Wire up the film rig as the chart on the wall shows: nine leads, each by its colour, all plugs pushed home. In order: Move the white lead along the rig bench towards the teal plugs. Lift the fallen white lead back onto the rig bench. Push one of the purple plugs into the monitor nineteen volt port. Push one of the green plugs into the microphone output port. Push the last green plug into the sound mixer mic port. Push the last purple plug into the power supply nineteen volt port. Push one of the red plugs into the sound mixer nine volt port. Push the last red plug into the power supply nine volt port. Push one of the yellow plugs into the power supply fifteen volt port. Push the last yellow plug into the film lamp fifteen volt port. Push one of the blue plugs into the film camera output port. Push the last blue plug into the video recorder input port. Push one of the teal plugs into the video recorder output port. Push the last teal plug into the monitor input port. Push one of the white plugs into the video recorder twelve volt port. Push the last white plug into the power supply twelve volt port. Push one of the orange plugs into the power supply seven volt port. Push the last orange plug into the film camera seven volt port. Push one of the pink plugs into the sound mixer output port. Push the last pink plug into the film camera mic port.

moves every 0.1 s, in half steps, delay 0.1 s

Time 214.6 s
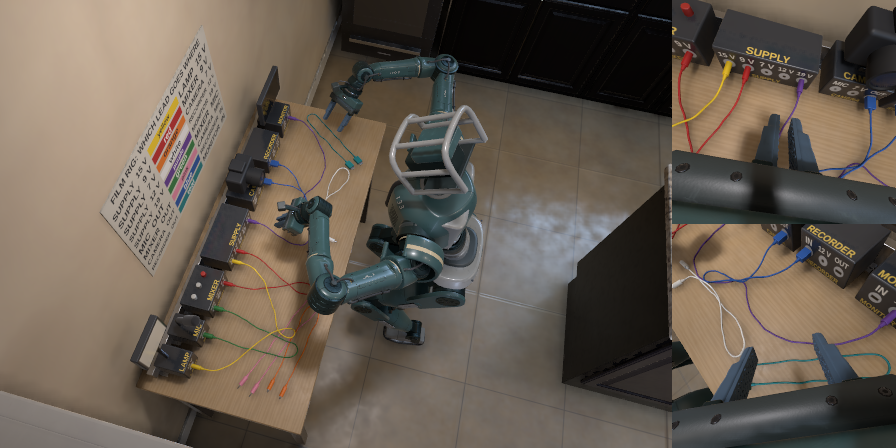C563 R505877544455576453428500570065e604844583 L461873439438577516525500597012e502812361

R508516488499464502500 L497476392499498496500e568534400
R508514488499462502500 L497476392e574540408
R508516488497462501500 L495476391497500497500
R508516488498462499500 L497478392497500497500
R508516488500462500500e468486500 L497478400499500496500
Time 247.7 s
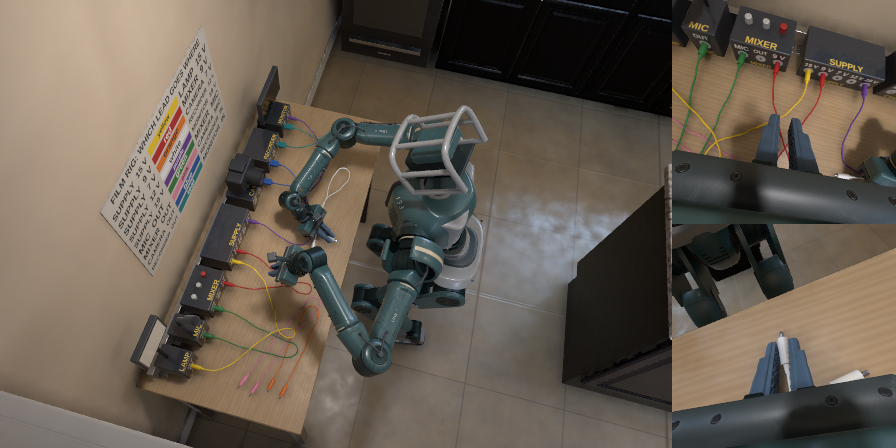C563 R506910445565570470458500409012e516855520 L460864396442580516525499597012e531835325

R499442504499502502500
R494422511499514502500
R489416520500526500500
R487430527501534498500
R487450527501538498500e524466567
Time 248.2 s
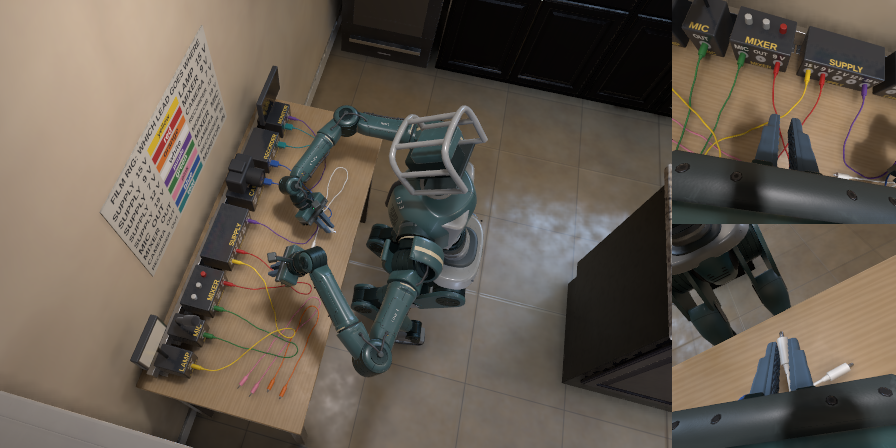C563 R505893448559571462446500416011e517848527 L460864396442580516525499597012e531834325

R486466529500538500500
R484472529498538499500
R484476530498538499500
R484478530500538500500
R484480530500538500500
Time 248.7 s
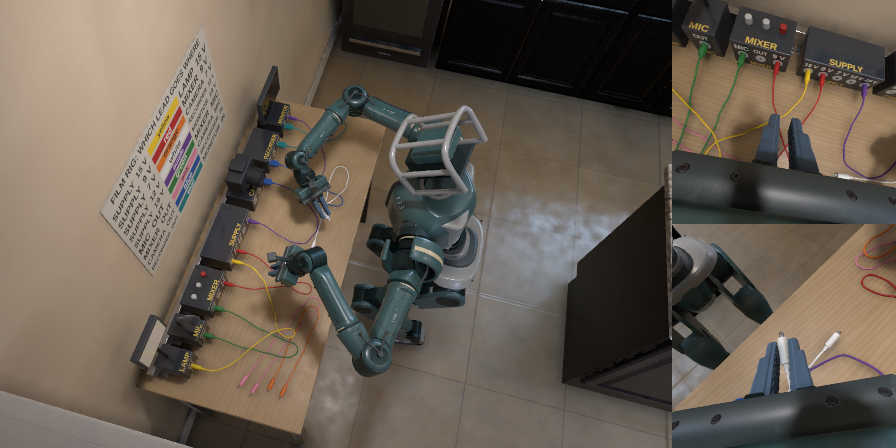C563 R501885456543570443420500439011e524841544 L460864396442580516525499597012e531835325

R482482530500538500500
R481484532500538500500
R483486532500538500500e538480544
R483488532500538500500e541476543
R483490532500538500500
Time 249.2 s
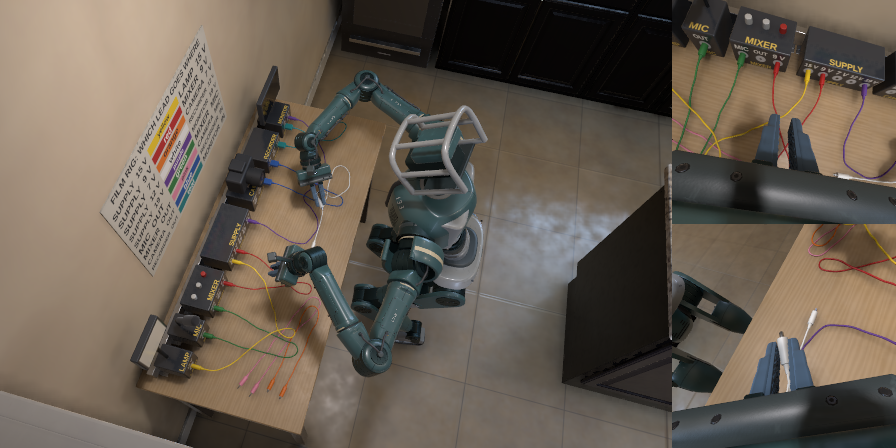C563 R496880464521571432404500471011e533837557 L460863396442580516525499597012e531834325

R483492534500538500500
R483494534500538500500
R483494534500538500500
R483496534500538500500
R483498534500538500500
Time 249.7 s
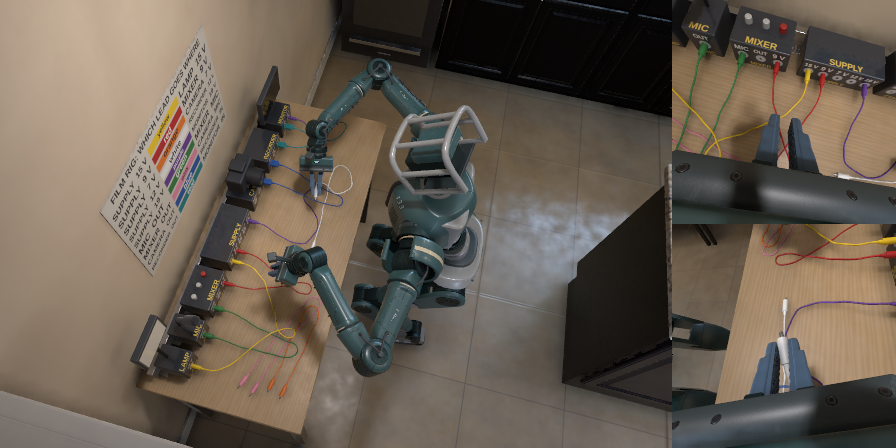C563 R492878472498571429400500502011e544833566 L460864396442580516525499597012e532834325

R482500536500538500500
R482500536500538500500
R482500536500538500500
R484502537500538500500e532470511
R483502539500538500500
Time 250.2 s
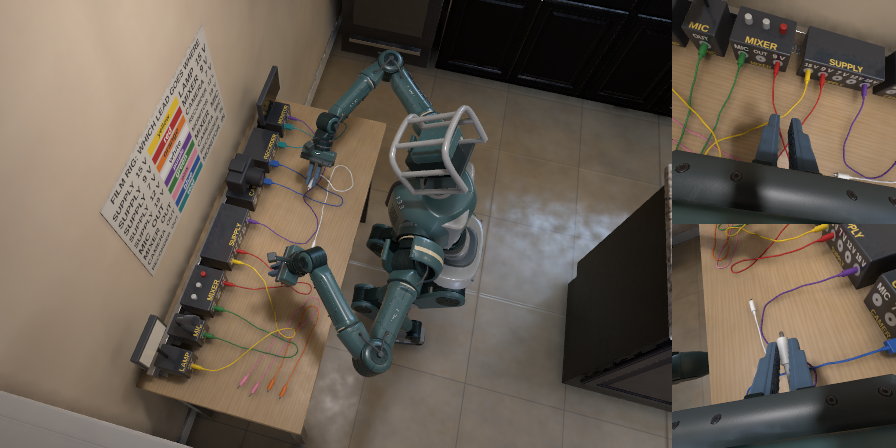C563 R487878482474571434407500537011e553829572 L460864396442580516525499597012e532834325

R483502539500538500500
R483502539500538500500
R483506539500538500500
R485508539500538500500e515476499
R485510539500538500500e513492504
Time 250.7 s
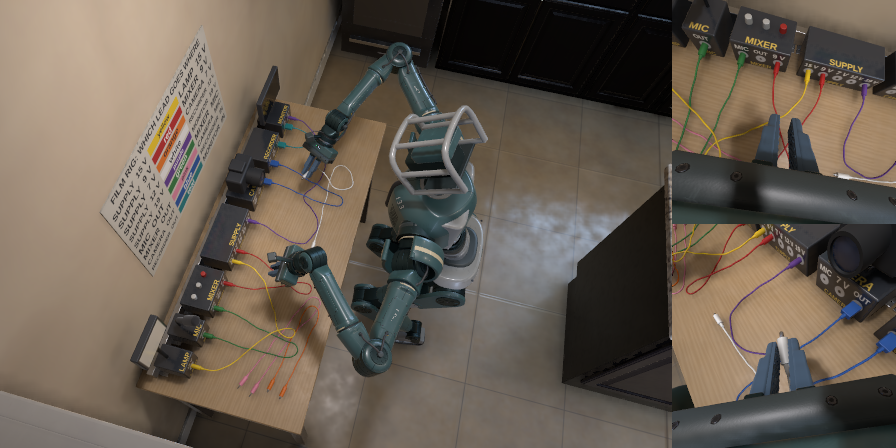C563 R483879492453570447425500566011e560821573 L460864396442580516525500597012e532834325

R485510539500540500500e507502504
R484514541500540500500
R484516541500540500500
R484518541500540500500
R487518540500540500500
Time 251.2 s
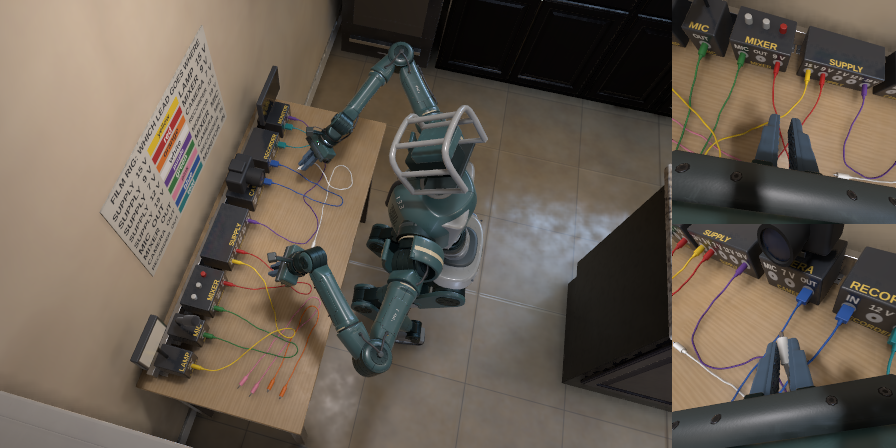C563 R478883503436570469456500590011e561821574 L460864396442580516525500597012e532834325

R486520542500538500500
R486522542500538500500e488512498
R486522542500538500500e485510495
R486524542500540500500e479514493
R484526543500540500500e475516492
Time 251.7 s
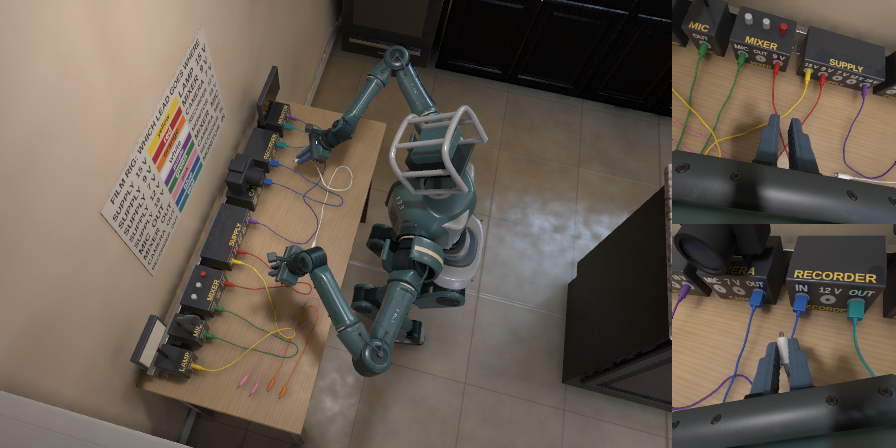C563 R475888513430571490486500599011e559825574 L460864396442580516525500597012e531834325

R479530544500538500500e473516491
R471538545500536500500e465518484
R462544545500534500500e461522483
R457544534500524500500e462522481
R459538522500512500500e470518484
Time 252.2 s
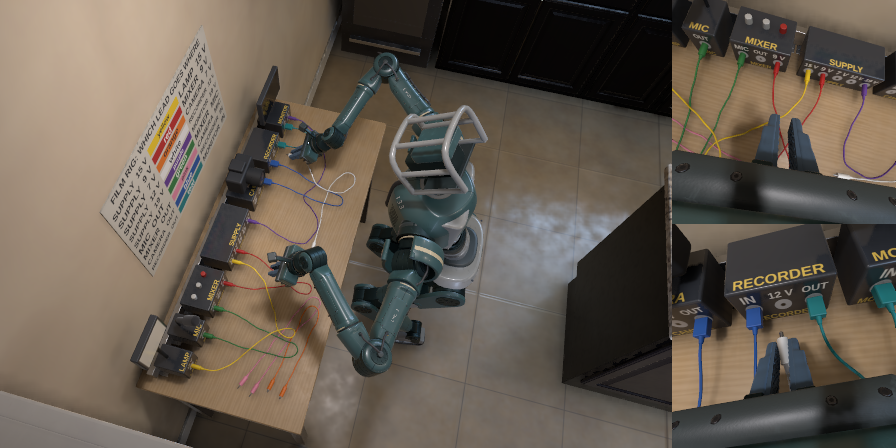C563 R467898526431571516523500597011e551830571 L460864396442580515525500597012e531834325

R474522510
R491506503
hold
hold
R491496501500502500500
R482494503
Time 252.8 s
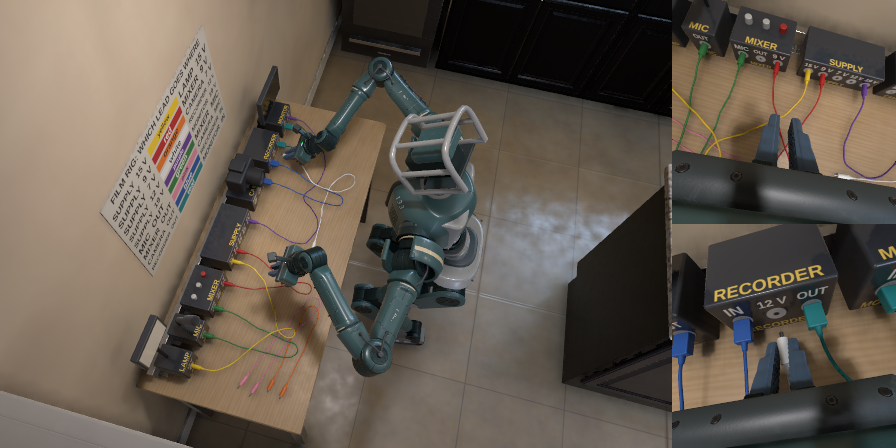C563 R462902528432571518525499597011e547833568 L460864396442580516525500597012e531834325

R478494503500502500500
R480496504
R482498505
R485500506
R484500505
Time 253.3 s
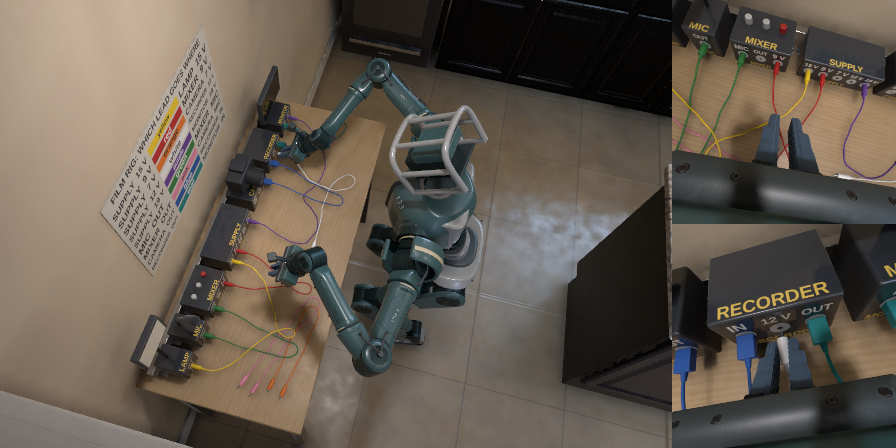C563 R457901529432571519527499596011e544833567 L460864396442580516525500597012e531834325

R484500503499500502500
R488498505
hold
hold
R487498506
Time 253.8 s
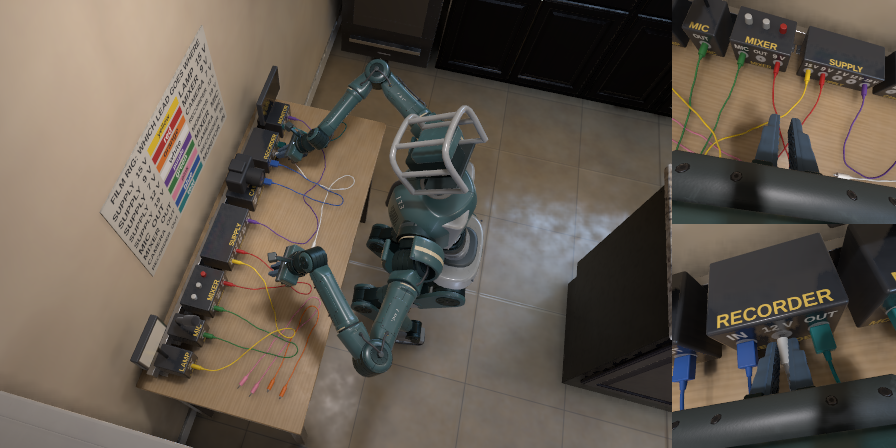C563 R455902529432571519526500596011e544833566 L460863396442580516525500597012e532834325

R483496507501502503500
R479496508503502505500
R476496509
R480496508
hold
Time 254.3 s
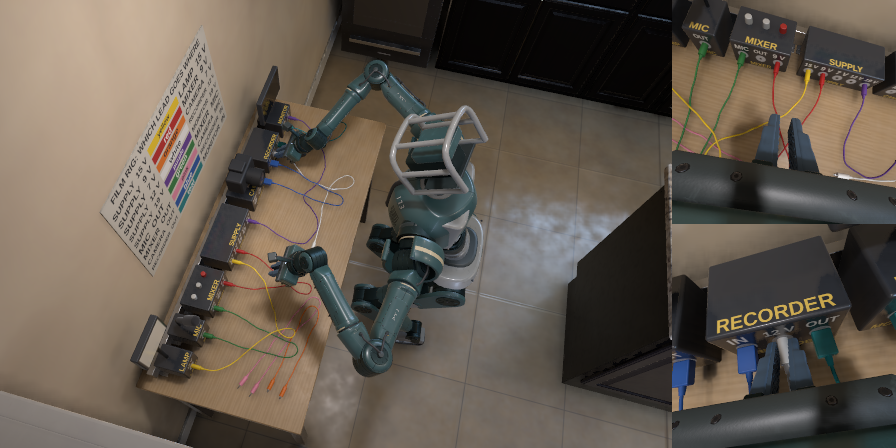C563 R454902530432571519527500596011e543833566 L460863396442580516525500597012e532834325

hold
R487496506
R492498506
R496498505499500502500e502494501
R503498503500500500500
hold
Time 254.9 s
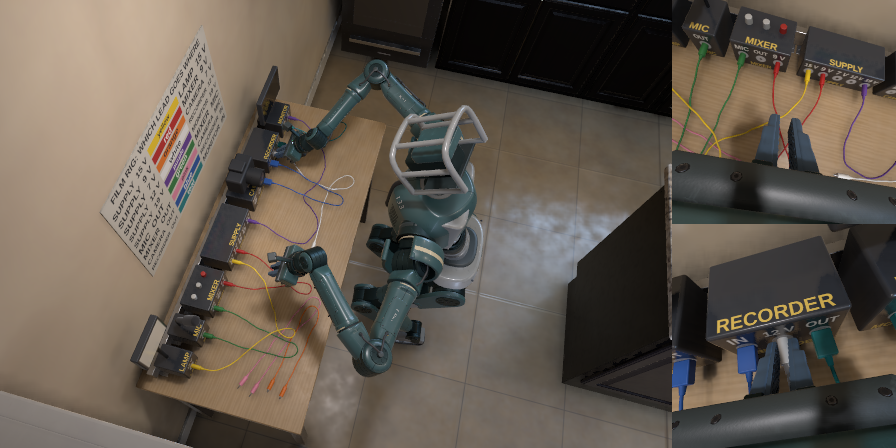C563 R454902530432571519526500596011e543833566 L460863396442580516525500597012e531834325

hold
hold
R503500503500502500513
hold
hold
hold
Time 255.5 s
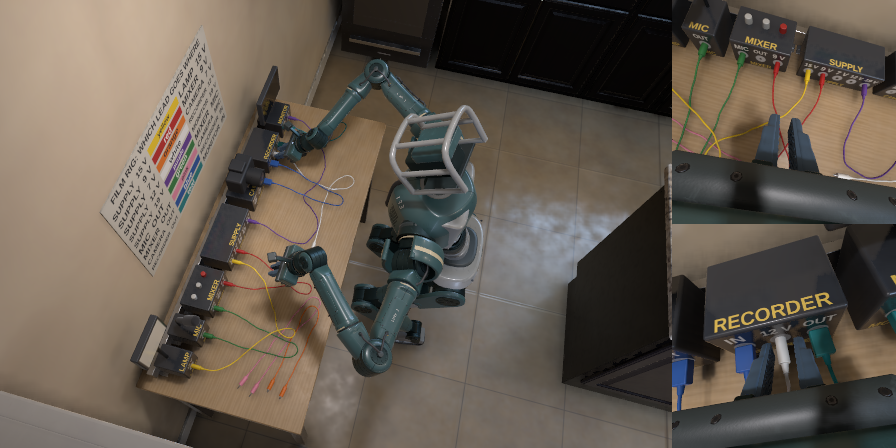C563 R454902530432570519527500596024e543833566 L460864396442580516525500597012e531834325

R510488495
R526470490500498500500
R538458474499490497500
R538454454500478494500
R530460440499470491500e515466501
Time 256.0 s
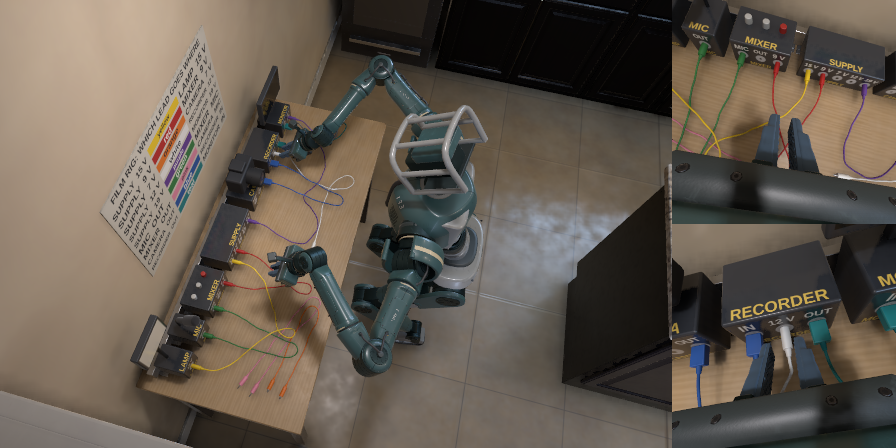C563 R459896528432571517524500597024e547830568 L460864396442580516525500597012e532834325

R516472438499466491500e504470493
R505484439499464491540
R500492441501464490500
R498494442501464492500
R498496442501464492500
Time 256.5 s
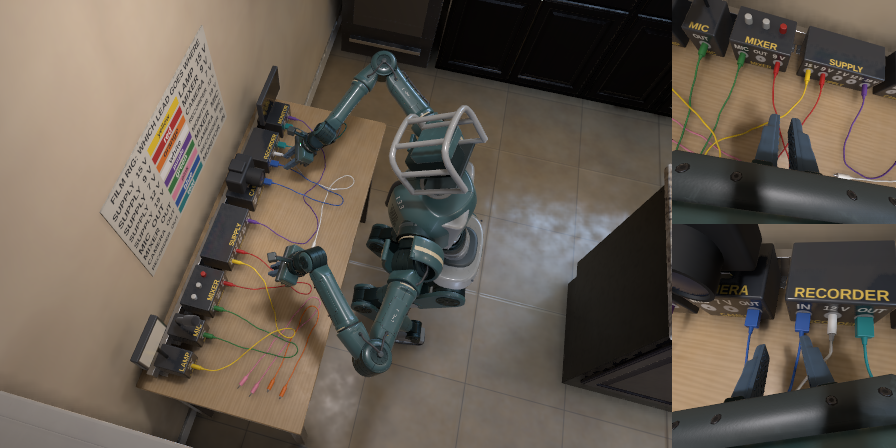C563 R463890512436576497494499600037e547824566 L460864396442580515525500597012e532834325

R500498441501464492500e481490481
R503498440502464494500e482486479
R507500439501464496500
R514502439501464496500
R519504437501462498500
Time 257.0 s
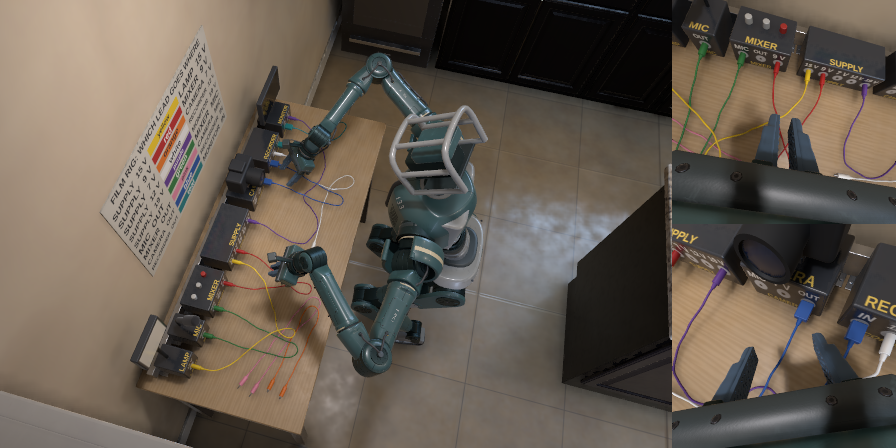C563 R464889495446580476459500591064e543821562 L460864396442580515525500597012e531834325

R524506434500462500500
R530506434499464502500
R536508434497464503500
R541508431494464504500
R546510431494464506500e488510492
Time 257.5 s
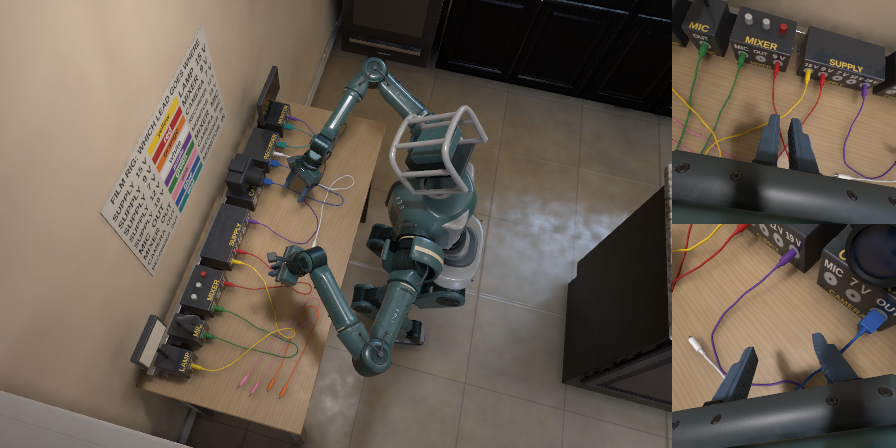C563 R472891477456579458431500572064e539824559 L460864396442580516525500597012e531834325

R548510429494464506500
R550510430492464506500
R550510430492464504500
R550510430492464504500
R548510436492466504500
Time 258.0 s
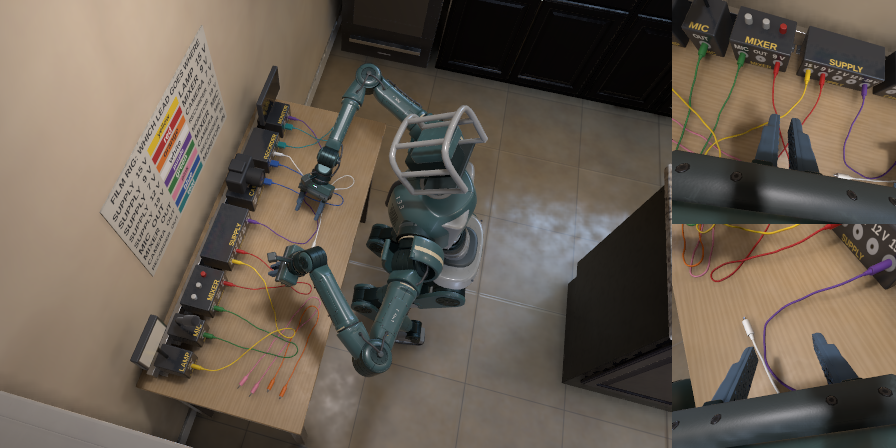C563 R485893459469574440411500546064e534828556 L460864396442580515525500597012e531834325

R541508444493470502500
R529506461495480503500
hold
R503500497498498499500
hold
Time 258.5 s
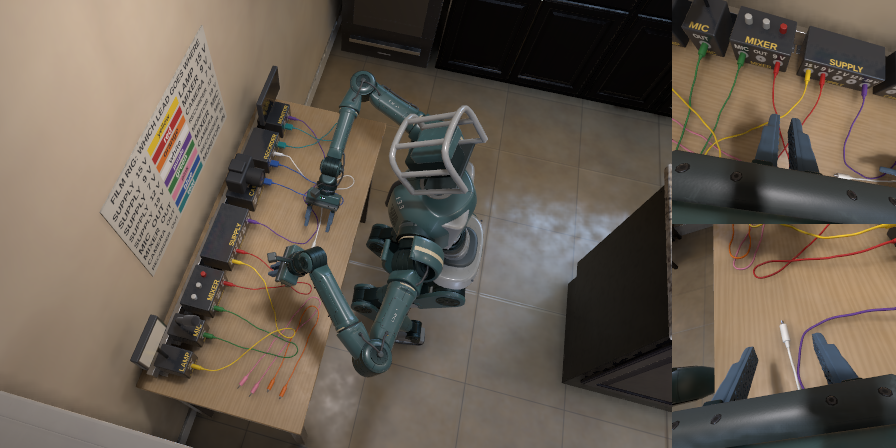C563 R493895448479571432404499529064e530833553 L460864396442580516525500597012e531834325

hold
hold
R495516488500498500462e489498484
R492532474500496500500e478510472
R489544463500496500500e471524465
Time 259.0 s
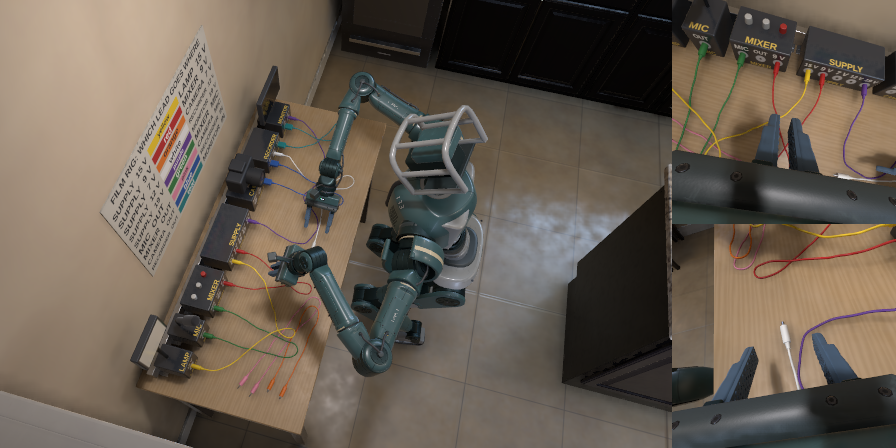C563 R492897447480570432404500528059e530833552 L460864396442580515525500597012e531834325

R490550461500496500500
R492550468500496500500
R493544477
R496534486
R498526493
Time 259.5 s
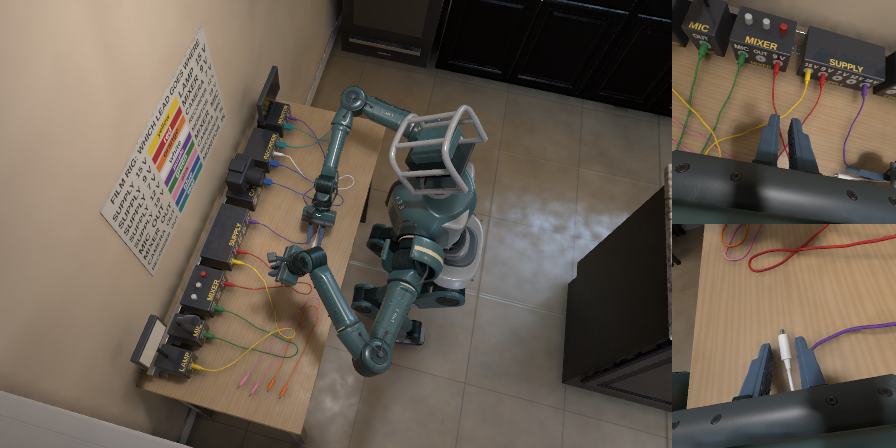C563 R490909438483570431403500525026e523841543 L460864396442580515525500597012e532834325

R499514497
hold
hold
R499506496
R498500493502500501473
hold
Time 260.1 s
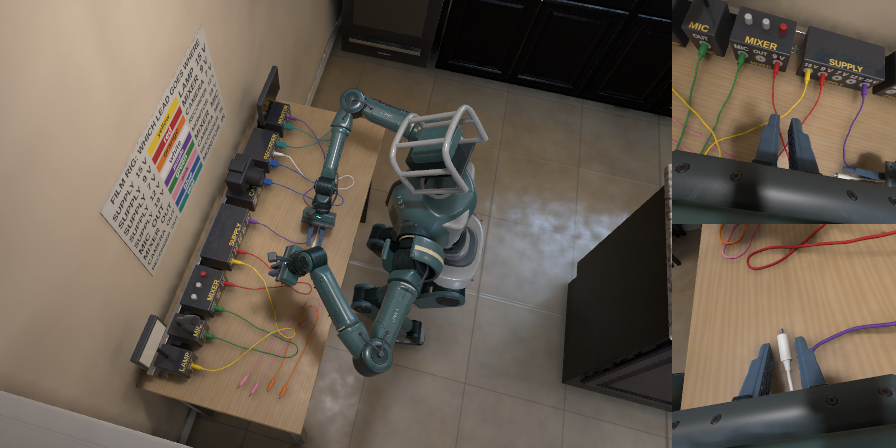C563 R490910438482570431403500525026e523843542 L460864396442580515525500597012e532834325

hold
hold
R498494499
R497470501
R496444501500504500500
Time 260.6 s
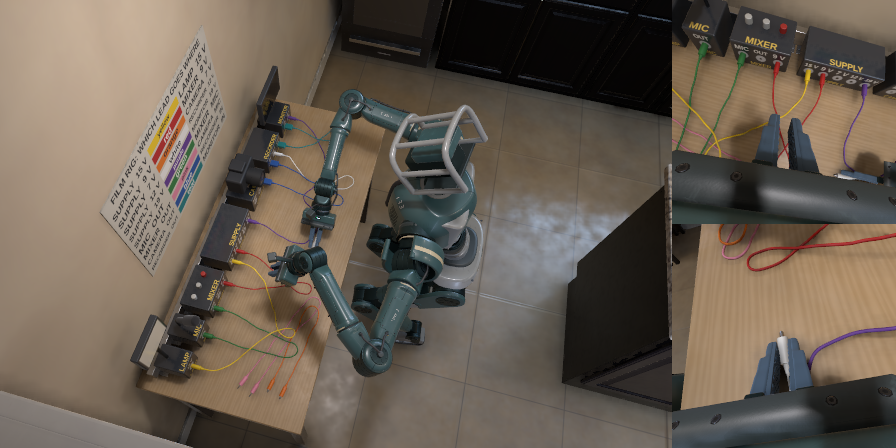C563 R490910437482570431403500525011e522842541 L460864396442580515525500597012e532834325

R487430502500516500500e508442502
R474432502500528500500e506432489
R468452502500536500500e502452486
R465472503500538500500
R463488505498538499500
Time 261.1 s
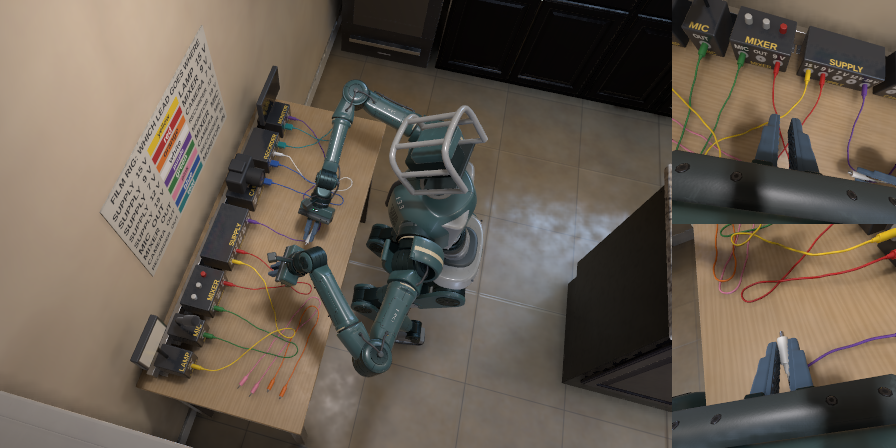C563 R485895438470571436409500541011e523830540 L460864396442580516525500597012e531834325

R463496505498540499500
R465500505500540500500
R465500505500540500500
R465502505500540500500
R467502506500538500500e487510470
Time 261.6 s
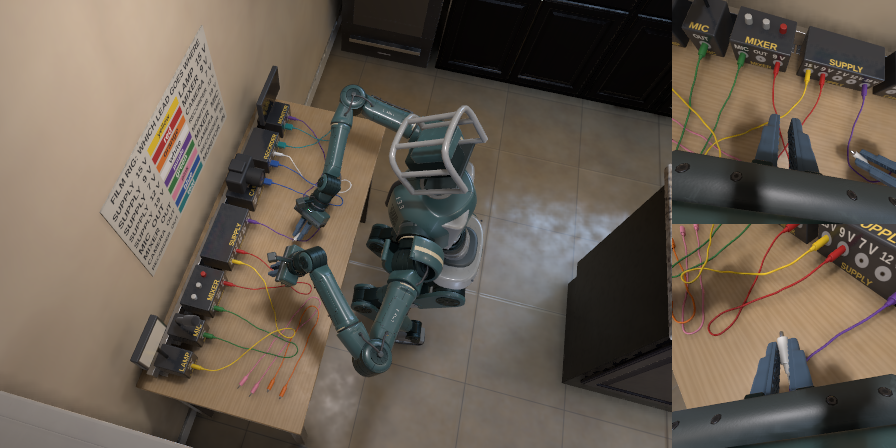C563 R475893439450571450429500571011e521834537 L460864396442580515525500597012e531834325

R467502506500538500500e487506468
R468502508499540502500e486508464
R468504508499540502500e487506462
R468502507500538500500
R468502507500538500500
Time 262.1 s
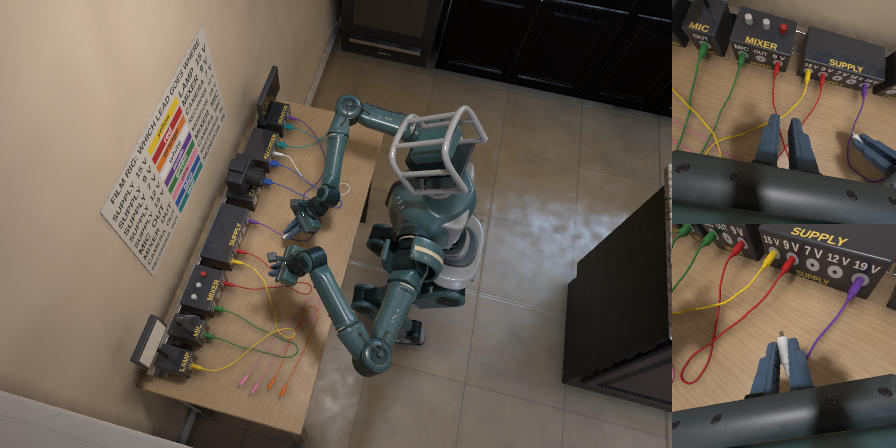C563 R467894441435570471459500591011e518836528 L460864396442580515525500597012e531834325

R470502507500538500500
R470504509500538500500
R468504508500540500500
R465506510500540500500
R461508510500538500500
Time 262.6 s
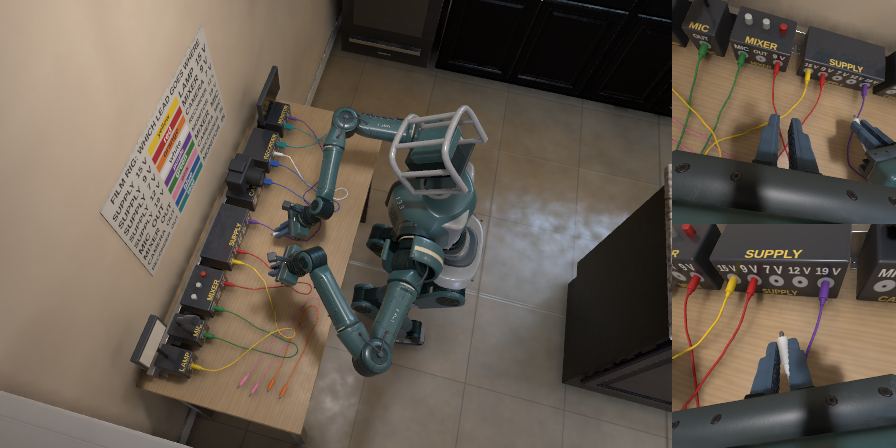C563 R459894443430571492489500599011e515838516 L460864396442580515525500597012e531834325

R451518514500536500500
R444526516499534502500
R444532516499524502500
R451530514500512500500
R472520508
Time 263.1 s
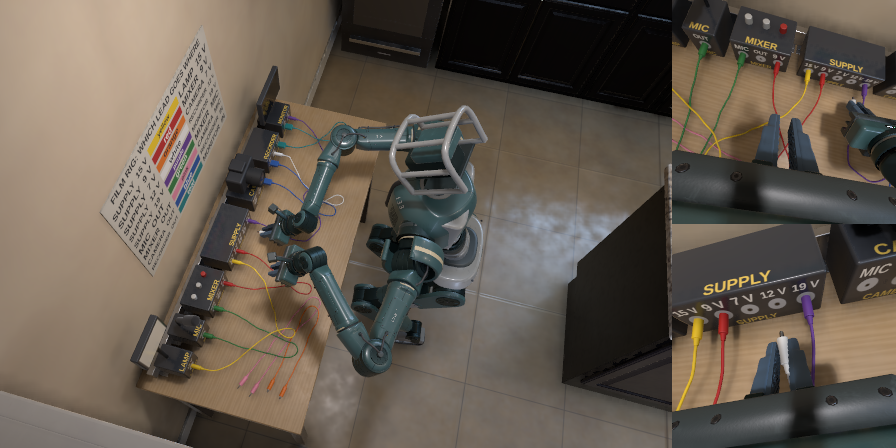C563 R447899446431571516522500597011e514844503 L460864396442580515525500597012e531834325

R491506503
hold
hold
hold
R491496501
R480494502
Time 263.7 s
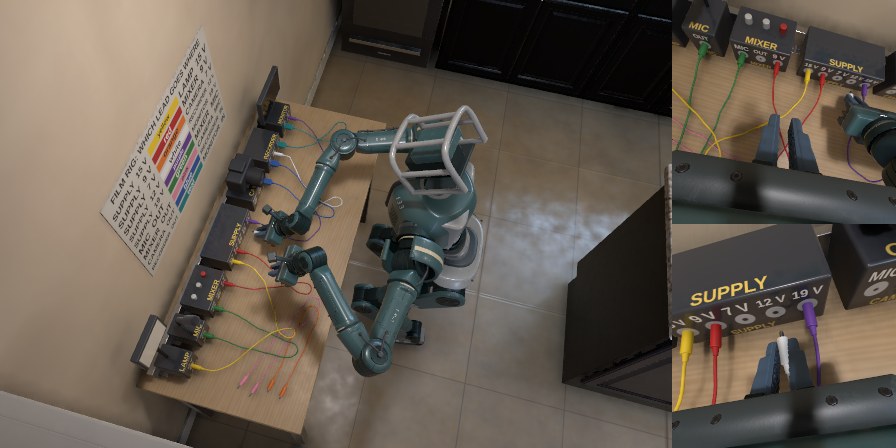C563 R442902447432571518525500597011e514846502 L460864396442580516525500597012e531834325

R476494503
R478496503
R482498505
R485500506
R486500504499500502500
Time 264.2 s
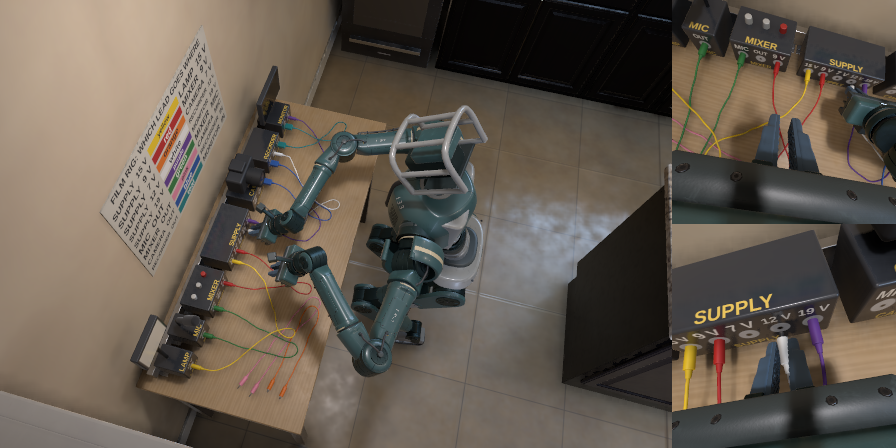C563 R436901448432571518525500597011e514847500 L460864396442580515525500597012e532834325

R484500503
R486498504
hold
hold
R490498505
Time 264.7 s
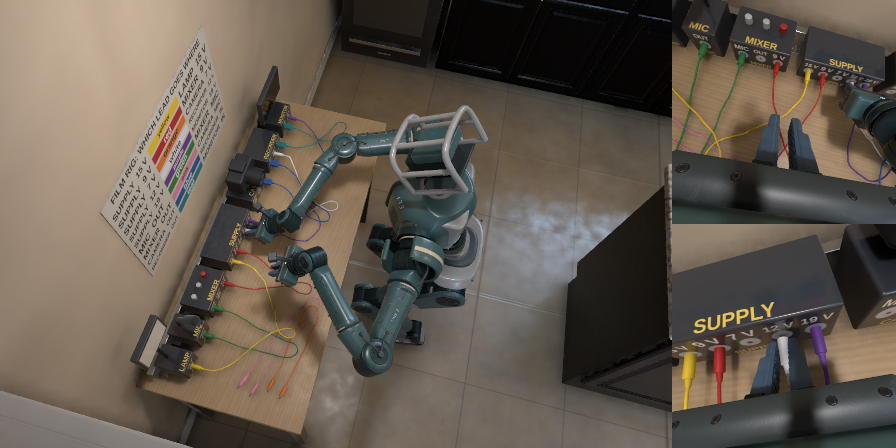C563 R434901448432571518525500597011e514847499 L460864396442580516525500597012e532834325

R483498507
R479498508503500505500
R476498509502500507500
hold
hold
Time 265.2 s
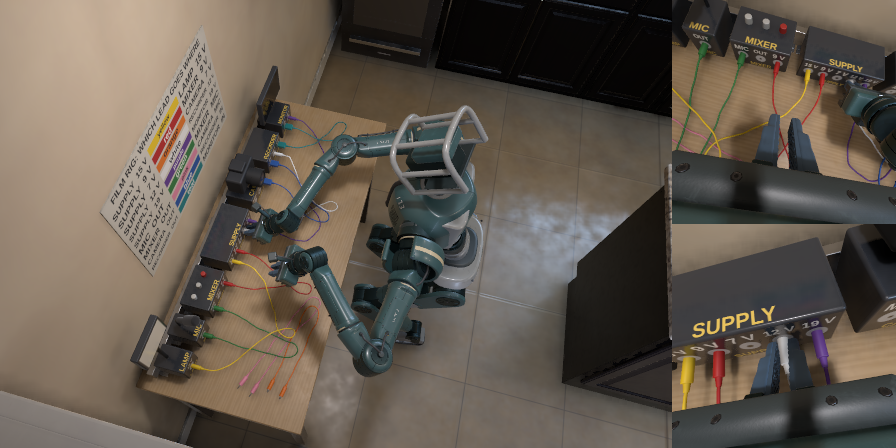C563 R433902449431570518525499597011e514848498 L460863396442580516525500597012e532834325

hold
R479496508
R476496509
R474496510
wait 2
R480496508500500506500
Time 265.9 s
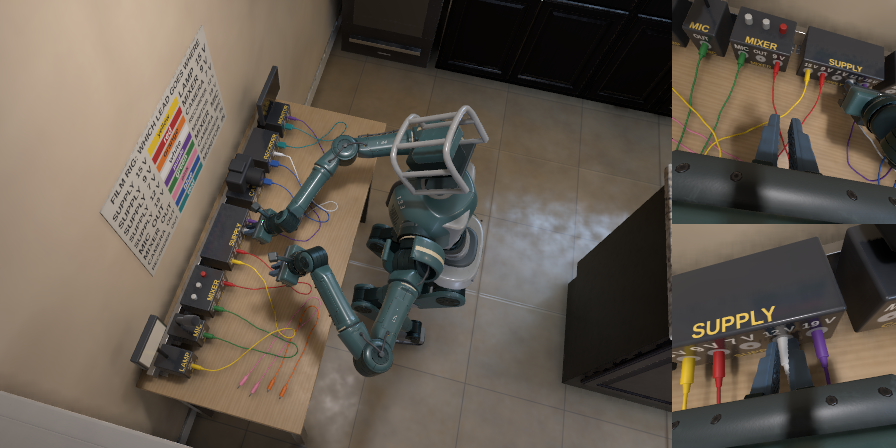C563 R433902449432571518525499597011e515848497 L461863396442580516525500597012e532834325

R487498506501500504500
R496498505
R501500503499500502500
R503500503
hold
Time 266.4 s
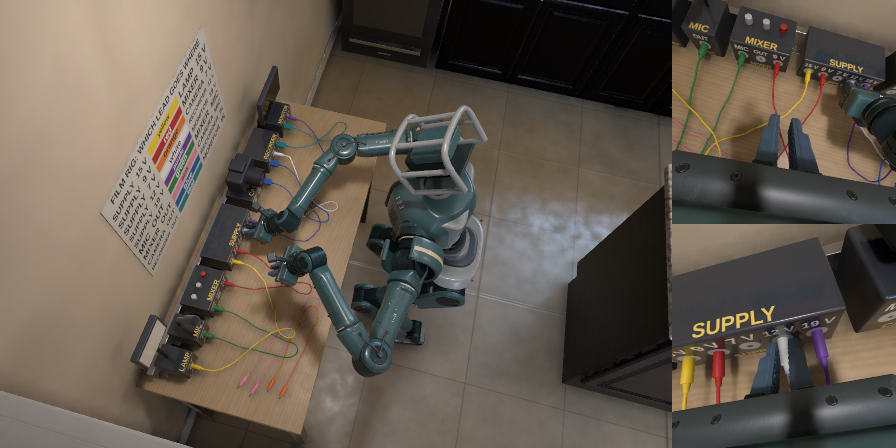C563 R433902449431570518525500597011e514848498 L460864396442580516525499597012e531834325

hold
R503500503501500498514
hold
R502498501500502500500
hold
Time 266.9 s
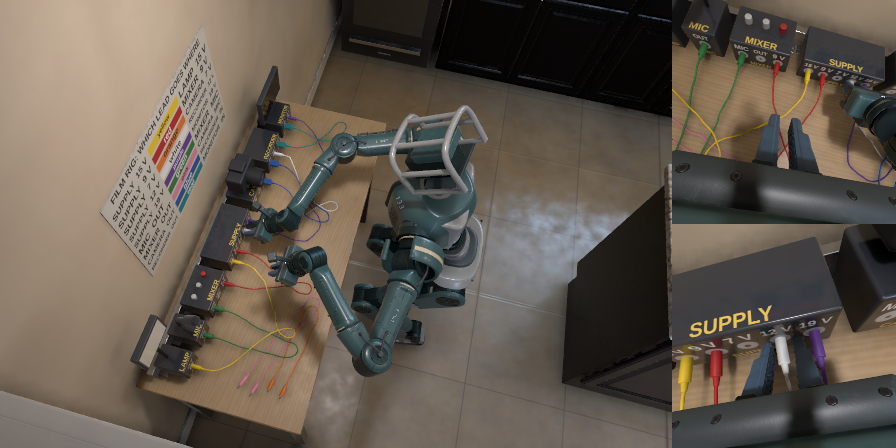C563 R433902449432571518525500597025e514848499 L460864396442580516525500597012e531834325

R503496499 L499502497500498500540
R520482498 L494506485499490502540
R539464496 L488514473499482502540
R556450508e500454546 L484522459501474503540
R566444530501500498500e502446564 L481526450501468503533
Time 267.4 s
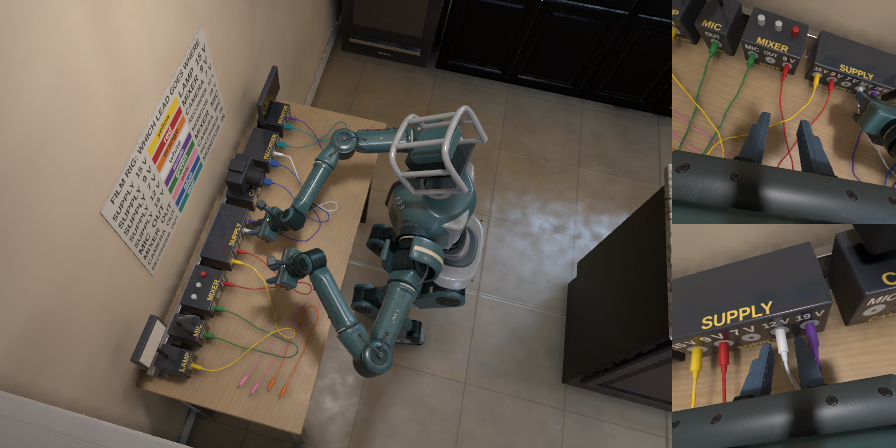C563 R439896449431570518525500597025e514845501 L458866392440579510516500599037e532835325

R564450555499500496500 L479528447501464504500
R560464574 L479526447499464504500
R553472589499500496500 L480528445499464504500
R550476592499500496487 L480528445499462504500
R549478594 L481528443499462504500
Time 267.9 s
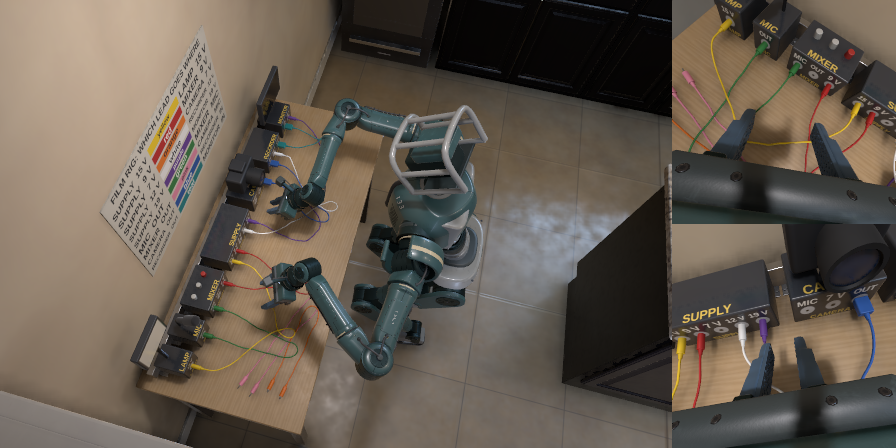C563 R454885466433572517525500597025e517834523 L453873378437577490484500599065e533839324

R549480596499502496500 L480526445499464504500
R549480596e550478592 L482528446499464504500
R547478593499500496500 L482528446499464504500
R547478593499500496500 L482528446499464504500
R547478593499500496500 L484526446499464504500
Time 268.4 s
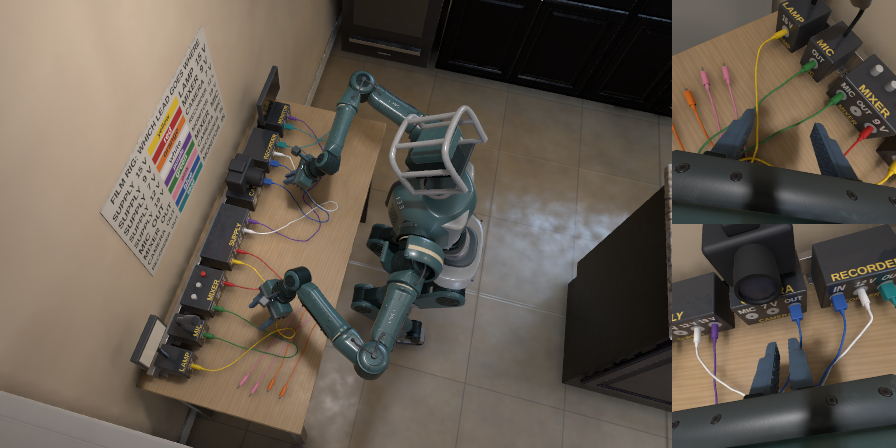C563 R467879490435574517525500597012e528829548 L448880363442575468452500588065e531839325

R549480594499500496500 L484528446499464502500
R549480594499500496500e585494574 L484528446497464501500
R547478593499502496500 L484528446497464503500
R547478593499502496500 L484526446497464503500
R548478591499500496500 L484528446497464501500e475508513
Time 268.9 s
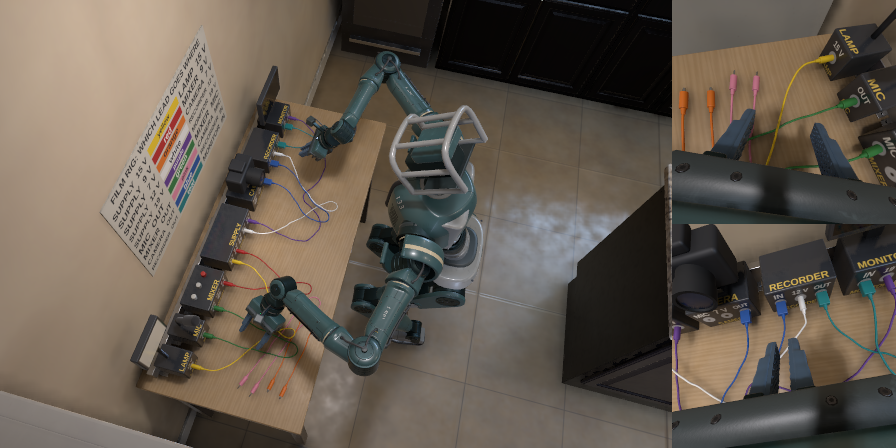C563 R479874513437576516525500597012e550828569 L445887350452573451428500570065e526837327

R548478591 L485526449497464501500
R548478591501500496500 L488526454497468501500
R550480592499500496500 L489520463497472503500
R548478591499500496500 L495512477
R548478591 L499504491500494500500
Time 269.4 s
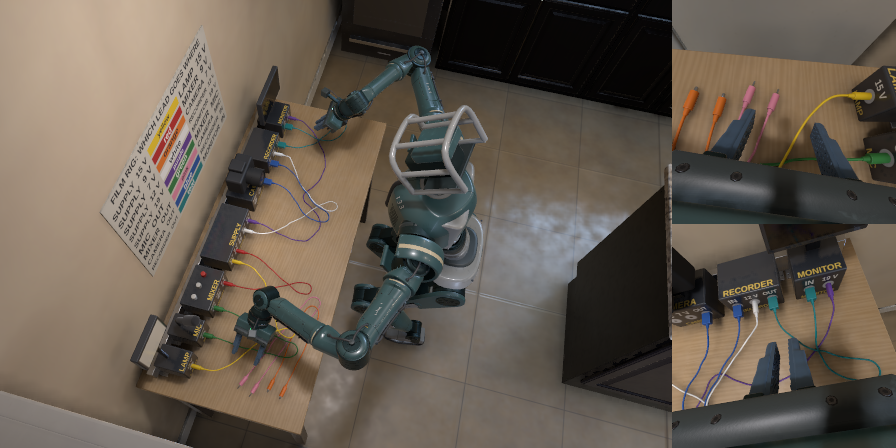C563 R493868539440578515525500597012e577833582 L441894336469571436410500543065e520838331

R544480584499502496500
R538484571
R521490540
R508498515
R499500502
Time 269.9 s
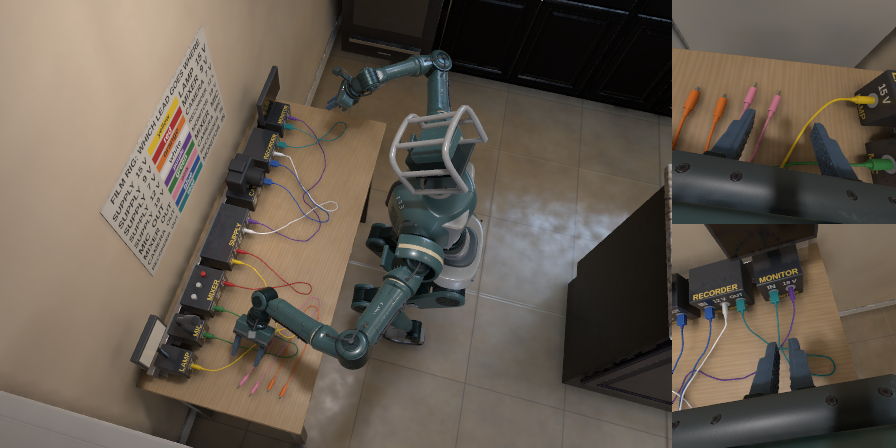C563 R501864556441580515525500597012e597840584 L441894336470571436409500542065e519838332

hold
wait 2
B496499500
B484499500
B468499500
B455499500
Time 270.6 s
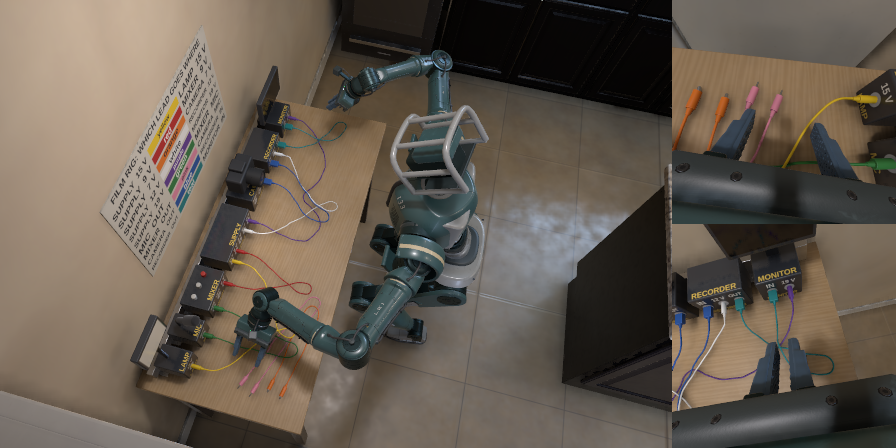C563 R503864556442580515525500597012e599840583 L443895336470571436409500542065e521838331

B451498500
B455499500
B468499500
B485500500
hold
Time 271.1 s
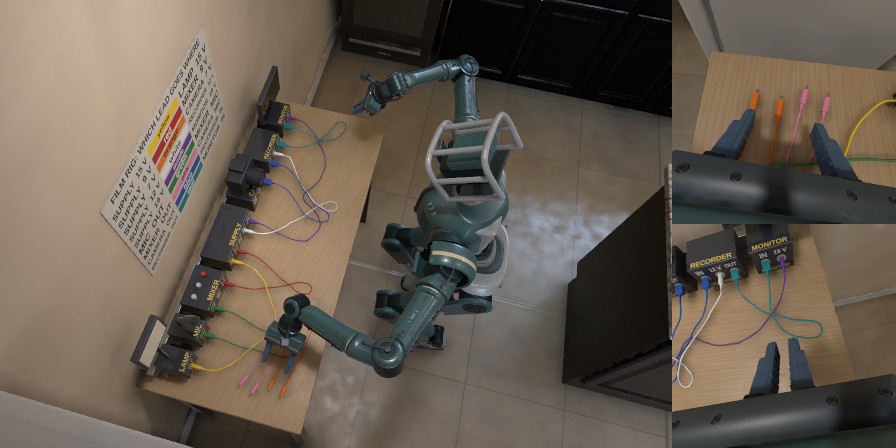C563 R526863551441580515526500597012e621840578 L465894331470571436409500543065e543838326

hold
hold
hold
hold
L494516487500500500462
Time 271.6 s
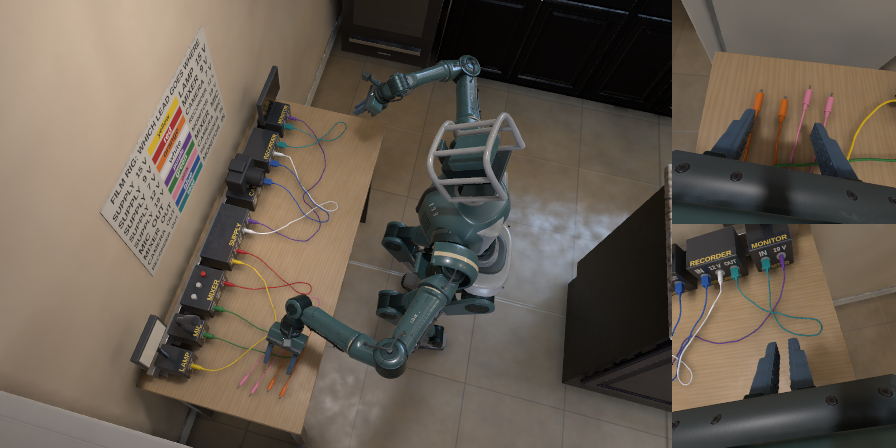C563 R526864551442580515526500597012e621840578 L465894330470571436409500543065e544838326

L485532474500498500500
L482546465
L480550464500498500500
L483550467
L487544477
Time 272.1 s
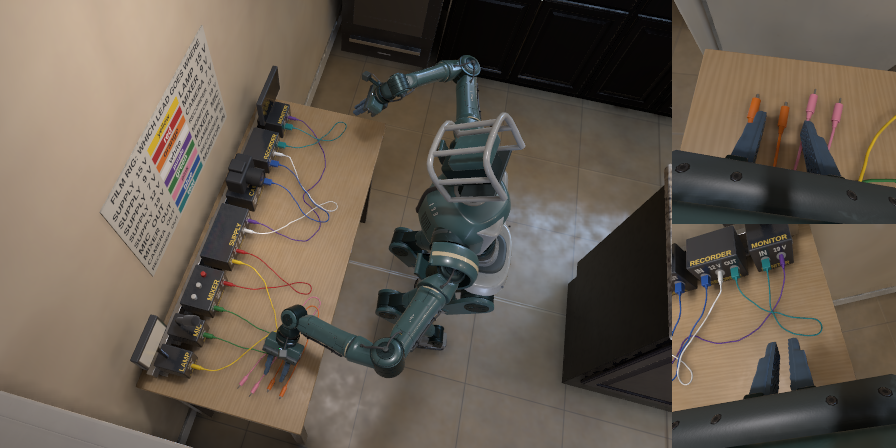C563 R526864551442580515525500597012e621840578 L462903324471571436409500541037e542840327

L492536487
L496526494
L499514497
hold
hold
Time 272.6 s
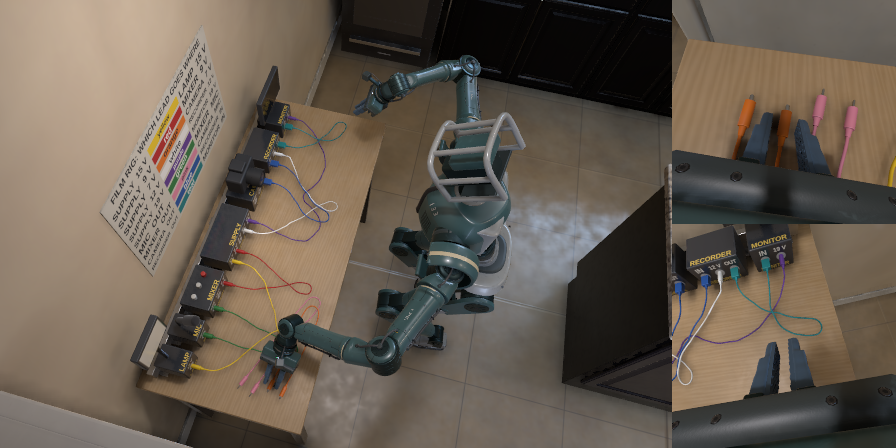C563 R526864551442580515526500597012e621839578 L460911320471570435409500541027e540842329

L499504496
L497500495500500500473
hold
hold
hold
hold
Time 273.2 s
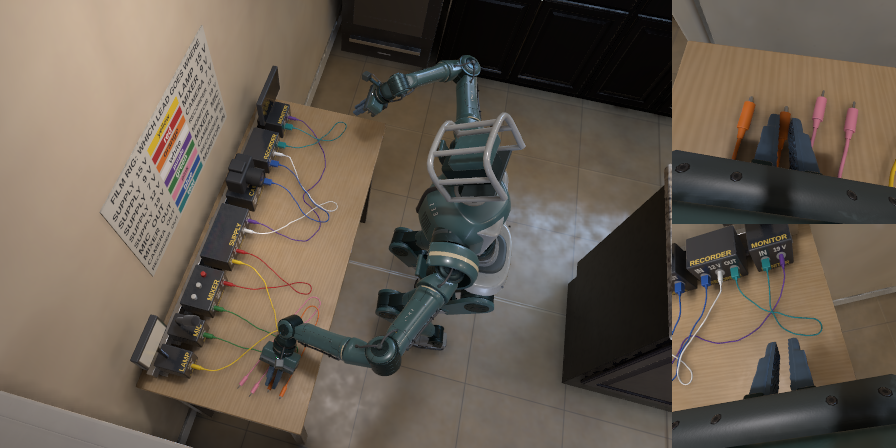C563 R526864551442580515526500597012e621840578 L460911320471570435409500541012e540842329

hold
L500496500
L500474500
L501446503
L499422515500506500500
L496408530500512500500e516476490
